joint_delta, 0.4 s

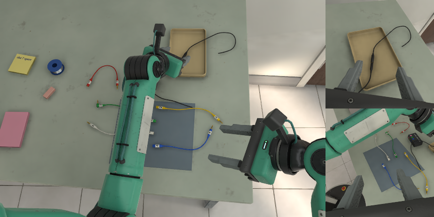R joints 41 1 -53 83 81 -81 119, 478 193 254, -40 70 -60, 87 49 0, 60. L joints 15 -11 44 98 3 -55 153, 598 509 121, 71 30 -64, 39 -92 0, 60. Torso joints 823. Camera 305 101 820, 20 37 -91, 81 -58 -6

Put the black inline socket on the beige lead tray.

done
